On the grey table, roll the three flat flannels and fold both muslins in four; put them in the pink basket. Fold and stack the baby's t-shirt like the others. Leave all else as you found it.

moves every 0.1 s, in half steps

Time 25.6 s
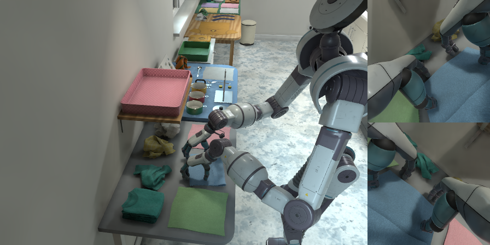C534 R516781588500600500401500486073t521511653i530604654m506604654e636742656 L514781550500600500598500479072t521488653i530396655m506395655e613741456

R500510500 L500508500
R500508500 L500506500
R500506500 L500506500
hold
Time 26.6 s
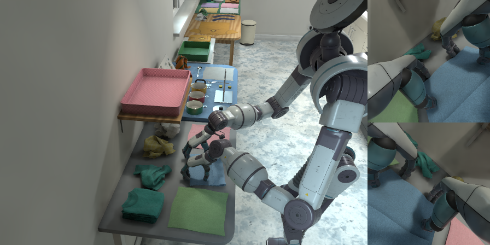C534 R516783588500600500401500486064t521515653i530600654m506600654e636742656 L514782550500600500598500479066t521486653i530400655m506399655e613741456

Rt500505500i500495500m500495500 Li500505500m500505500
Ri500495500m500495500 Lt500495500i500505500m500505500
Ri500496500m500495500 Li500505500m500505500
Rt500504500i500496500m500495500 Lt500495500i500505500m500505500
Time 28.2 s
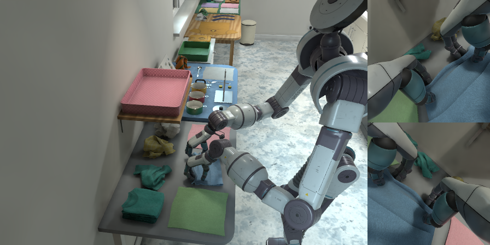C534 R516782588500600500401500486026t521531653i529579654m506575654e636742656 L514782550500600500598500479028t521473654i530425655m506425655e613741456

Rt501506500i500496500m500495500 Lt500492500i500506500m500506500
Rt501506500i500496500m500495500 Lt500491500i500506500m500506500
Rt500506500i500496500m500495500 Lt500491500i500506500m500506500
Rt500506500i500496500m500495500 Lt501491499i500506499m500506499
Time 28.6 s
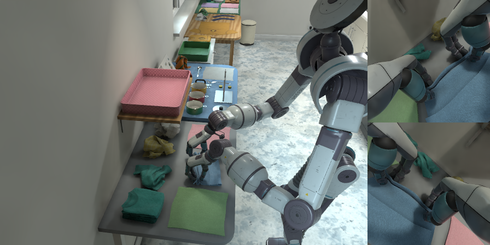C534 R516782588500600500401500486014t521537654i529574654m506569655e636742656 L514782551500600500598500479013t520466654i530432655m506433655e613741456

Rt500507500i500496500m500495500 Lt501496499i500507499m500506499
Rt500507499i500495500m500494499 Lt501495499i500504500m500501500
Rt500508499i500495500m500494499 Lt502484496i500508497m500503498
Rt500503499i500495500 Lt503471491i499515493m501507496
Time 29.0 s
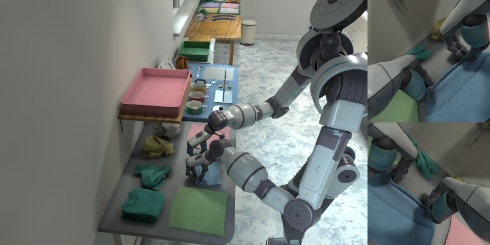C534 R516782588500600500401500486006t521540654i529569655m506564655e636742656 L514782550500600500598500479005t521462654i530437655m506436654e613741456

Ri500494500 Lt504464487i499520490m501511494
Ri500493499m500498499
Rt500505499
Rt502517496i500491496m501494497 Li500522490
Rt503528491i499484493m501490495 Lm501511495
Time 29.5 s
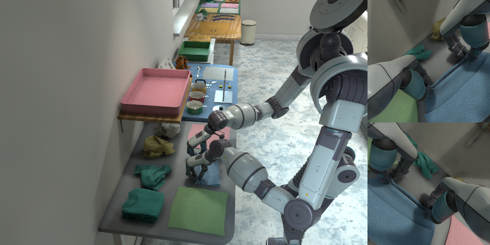C534 R516782588500600500401500486004t521540654i530565655m505563655e636742656 L514782551500600500598500479001t521458653i529436655m506437654e613741456

Rt504536486i499479490m501487493 Lt504467487
hold
Ri500478490 Li498522490
Rt504534486i499478490
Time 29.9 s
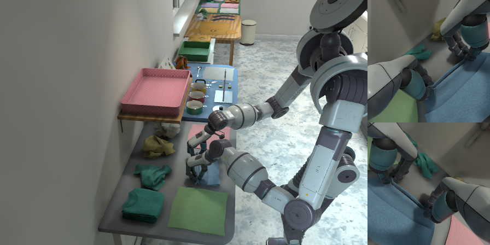C534 R516782587500600500401500486000t521542653i528565655m503560654e636742656 L514782550500600500598500479001t521458653i530436655m507438654e613741456

hold
Lm500511494
Li499523490
hold
R500502500 L500504498t504466487
R502494500 L502496498m500512494
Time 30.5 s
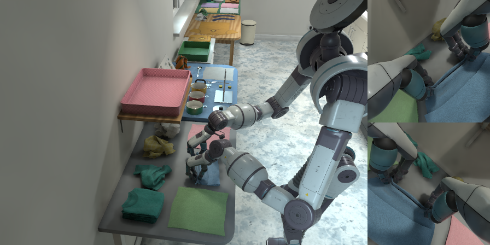C534 R516782587500600500401500486000t521542653i529565655m503560654e636742656 L514782550500600500598500479001t522459653i531437655m507438654e613741456

R504484500 L506486500
R508474501e499496512 L508476499t503465486
R514470501e499494512 L512470499
R522466500500504500500e507496510 L518466499500502500500
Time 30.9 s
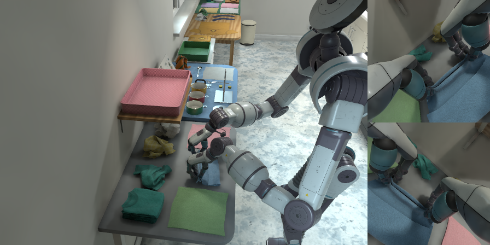C534 R518778588500600500401500486000t521543653i529565655m503560654e636742658 L516778550500600500598500479001t522459654i531437655m507438655e613741455

R528460498500506500500 L524462498500504500500
R534458500500506498500 L528460498500506498500
R538460499500506498500 L530460498500506498500
R538456501500506500500 L530456500500506500500
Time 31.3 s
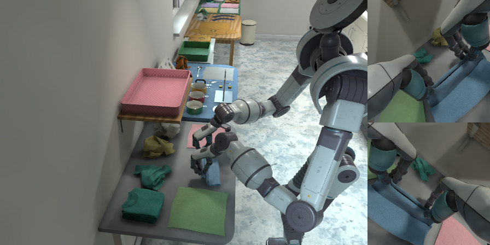C534 R524769587500600500401500490000t521543653i529565655m503560654e639742659 L521769550499600500597501476001t522459654i531437655m507438655e614740452

R538456501502506500500 L532456500500506500500e495490480
R538454501502506498500 L532454500500506498500
R538456499500506498500 L532456498500506498500
R538456501500506498500 L530456498500506500500
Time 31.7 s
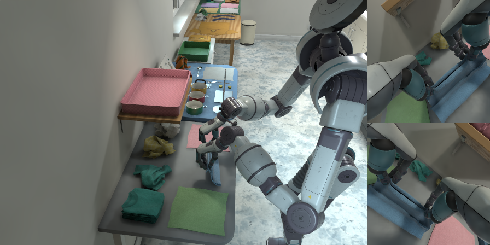C534 R532760587499600500400499494000t521543653i529565655m503560654e642742659 L528760550499600500596501472001t522459654i531437655m507438655e613738449

R538458499 L532458498498506500500i497523489
R538458499502502500500 L534458498
R536460498502502500500 L534458496500502498500
R536460498 L536460496
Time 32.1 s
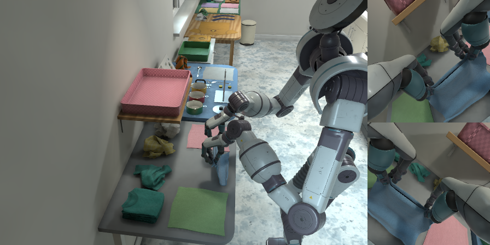C534 R540751587499600500400499496000t521543653i529565655m503560654e645743660 L534751550499600500595501469001t523459654i531437655m507439655e614737447

R536460496 L536460494
R538462495 L536462494
R538462493e496496504 L536462494
R536462496 L536460496
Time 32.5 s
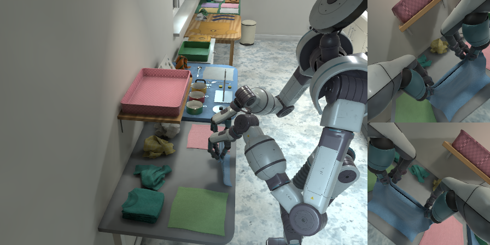C534 R547743586499600500400499497000t521542653i529565655m503560654e645742660 L542743548499600500595501469001t523459654i531437655m507439655e615737446

R532464496 L532462496
R522478496 L520476497
L508492497
hold
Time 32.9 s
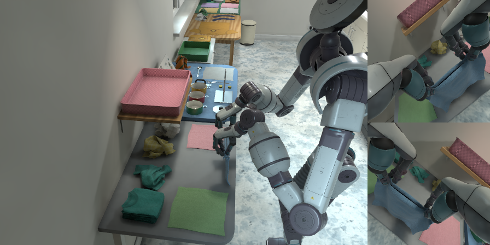C534 R552738586499600500400499497000t521542653i529565655m503560654e645742660 L547738548499600500595501469001t523459654i531437655m507439655e614737446

hold
hold
hold
hold
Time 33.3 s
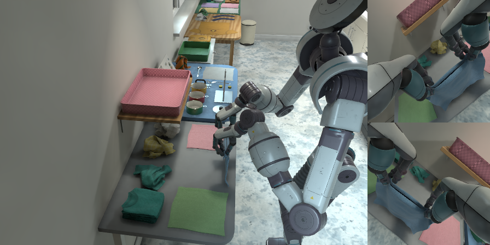C534 R552738586499600500400499497000t521542653i529565655m503560654e645742660 L547738548500600500595500469001t523459654i531437655m507439655e614737446

hold
hold
hold
hold
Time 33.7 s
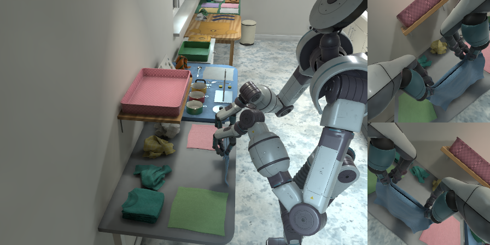C534 R552738585500600500400500497000t521542653i529565655m503560654e644742660 L546738548500600500595500469001t523459654i531437655m507439655e614737446

hold
hold
hold
hold
hold
hold
hold
hold
hold
hold
hold
hold
hold
hold
hold
Ri500478490
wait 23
R490512503 L488512501
R478526504 L478526502
R470534506 L472534504
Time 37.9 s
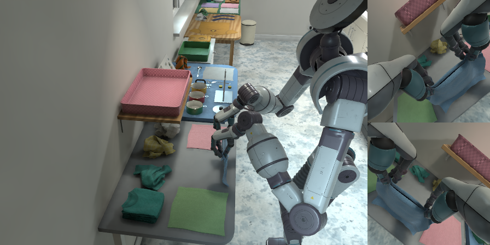C534 R549741586500600500400500497000t521542653i529565655m503560654e645742660 L544742548500600500595500469001t523459654i531437655m507439655e614737446

R470532504 L470534504e496498498
R470534506 L468534504
R470536506t504535486 L468536502
R466538506 L468538502
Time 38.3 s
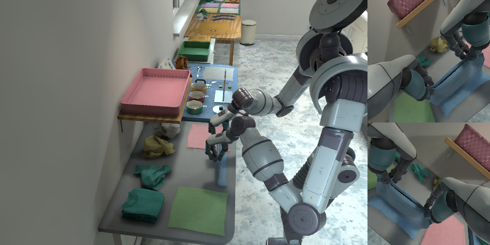C534 R543748587500600500400500497000t521542653i529565655m503560654e645742660 L537748549500600500595500469001t523459654i531437655m507439655e614737446

R464540506 L466540504
R462542507 L462542505
R460542507 L460544505
R460544507 L460546503
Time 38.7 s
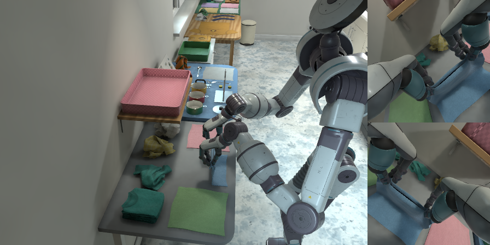C534 R535757588500600500400500497000t521542654i529565655m503560654e644743659 L530757550500600500595500469001t523459654i531437655m507439655e613737448

R460544507 L460546503
R460544507 L460544503
R458544507 L460544505
R461544509e488496499 L462544505
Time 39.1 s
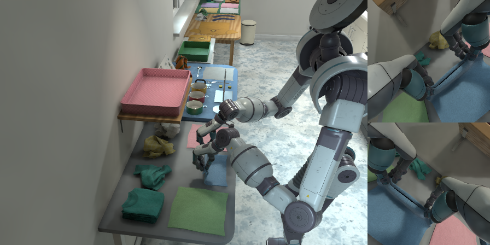C534 R527766589500600500400500497000t521542654i529565655m503560654e642743658 L522766551500600500595500469001t523459654i531437655m507439655e612738450

R463542509 L462542505
R464538508 L464538504
R464536506 L466538502
R464532506 L466534502
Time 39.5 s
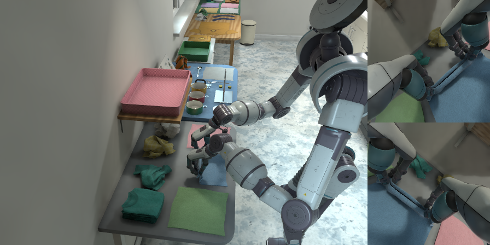C534 R520774590500600500400500496000t521542654i529565655m503560654e639743657 L515774552500600500595500469001t523459654i531437655m507439655e610739453

R466530506 L466530502e483498509
R466530506 L466530502
R468528506 L468528502
R478518506 L480520501
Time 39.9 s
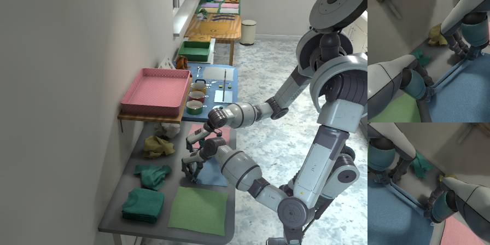C534 R514780591500600500400500496000t521542654i529565655m503560654e635743654 L508779553500600500595500469001t523459654i531437655m507439655e607739456

hold
hold
hold
hold
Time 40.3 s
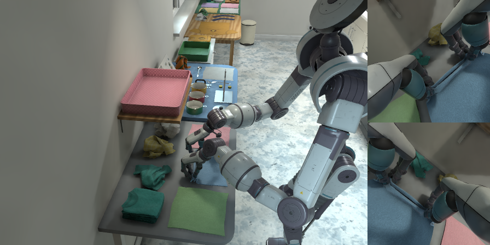C534 R513780591500600500400500496000t521542654i529565655m503560654e635743654 L508780553500600500595500469001t523459654i531437655m507439655e607739456

Rt504534487m503491495 Lt503465486i497521490
Rt503523492i500489495m503498498 Lt501476492i498510495m499502497
Rt501503498i501507499m501512500 Lt499495498i499492500m499487500
Rt500491500i501517500m501518500 Lt499508500i499482500m499481501
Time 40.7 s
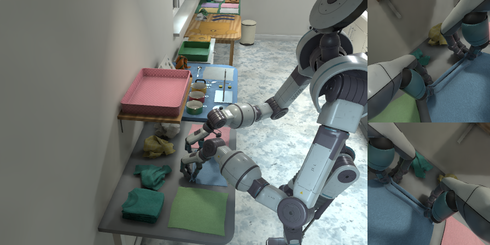C534 R513780591500600500400500497005t521543653i530570655m505569654e635743654 L508780553500600500595500469006t522457653i530431655m506430654e607739456

Rt500488500i500517499m501515499 Lt499511500i499486499m500485500
Rt500488500i500513499m501514500 Lt500512500i499485498m500489499
Rt500496500i500504500m501507500 Lt500504500i500494500m500495500
R500500500m500502501 Li500498500
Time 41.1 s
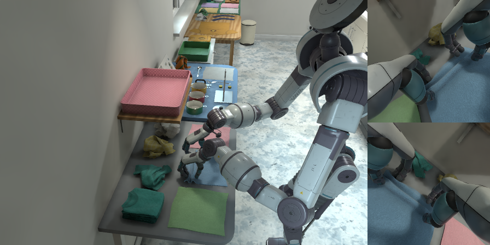C534 R513780591500600500400500497032t521532653i530585654m506584654e635743654 L508780553500600500595500469032t521468653i530415654m506416654e607739456

Rt500501500 Lt500499500
Ri500499500 Lm500501500
Li500501500
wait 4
R500498500
hold
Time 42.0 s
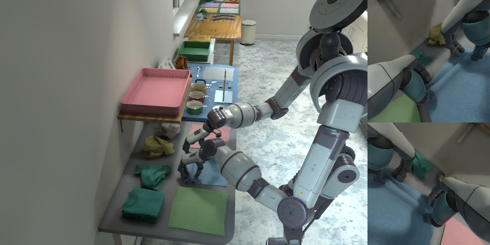C534 R513780591500600500400500497030t521532653i530584654m506583655e635743654 L508780553500600500595500469030t521468653i530417654m506417655e607739456

hold
hold
R498484500t500498500i500501500m500502500 L498484502t500502500i500498500m500498500
R498470500 L496470502
R502462500 L500462500
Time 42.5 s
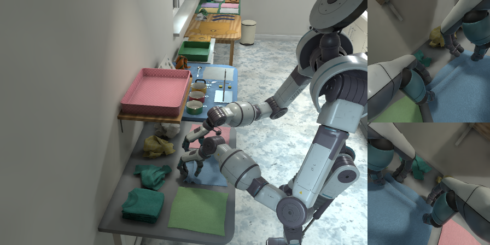C534 R513775591499600500400499497033t521531653i530584654m506585655e634743655 L507776553499600500595501469034t521469653i530415654m506415655e606739456

R514470497i500501500 L514470497
R532476494 L532476496
R550482493 L550482493
R568490491e543502517 L566488491
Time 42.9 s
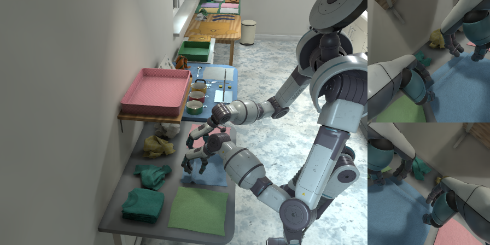C534 R520771590499600500400499497034t521531653i530585654m506585655e637743656 L515771552499600500595501469034t521470653i530415654m506415655e608738454

R576492491 L576490491
R579494489 L577494489
R579494489 L577494489e544498469
R577496489 L579496489e544496469
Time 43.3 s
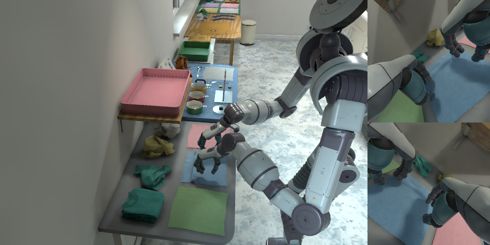C534 R536770588499600500400499497034t521531653i530585654m506585655e649743659 L531770550499600500595501469034t521470653i530415654m506415655e618739448

R573496489 L573496489e542496473
R546496493 L548496495e529498486
R518500499 L518498499e508498495
R500502500
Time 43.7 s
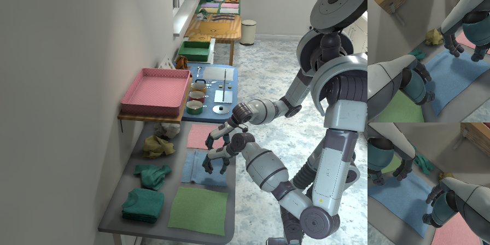C534 R545769587499600500400499497034t521531653i530585654m506585655e656743660 L539769549499600500595501469034t521470653i530415654m506415655e624738444

hold
hold
hold
L504500500
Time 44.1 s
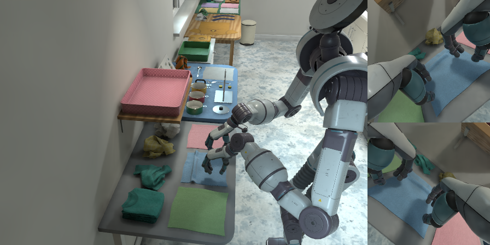C534 R545769587500600500400500497034t521531653i530585654m506585655e656744660 L539769549500600500595500469034t521470653i530415654m506415655e624738444

hold
R500500500 L502500500
hold
hold
hold
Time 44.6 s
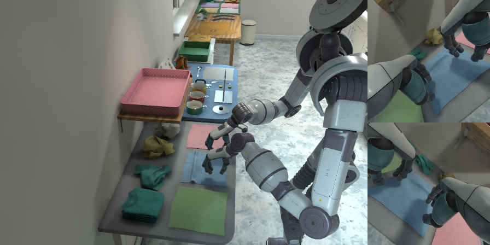C534 R545769586500600500400500497034t521531653i530585654m506585655e656744660 L539769549500600500595500469034t521470653i530415654m506415655e624738444

R516518499t500501500m500499500 L518516499i500499500
R534536500t500505499i500497499m500498499 L534534498t500495500i500502500m500502500
R544546499t500501500i500499500m500499500 L546544497t500499500i500500501m500501500
R542540497t500502500i500499500m500499500 L544538497t500498500i500501500m500501500
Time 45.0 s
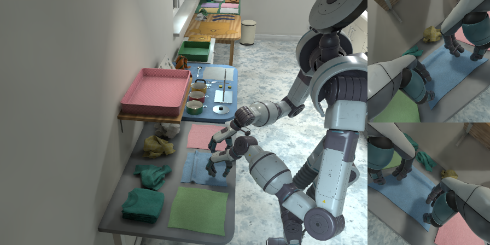C534 R550775586500600500400500497030t521533653i530584654m506584654e662743661 L545775548500600500595500469031t521467653i530415655m506416655e630738442

R526532498t501507499i500496499m500497499 L528530498t500501500i500501500
R510522499t500499501i500500501m500500499 L510522499
R498514500t500497501i500501501m500501500 L500516500
R500516500 L500516500
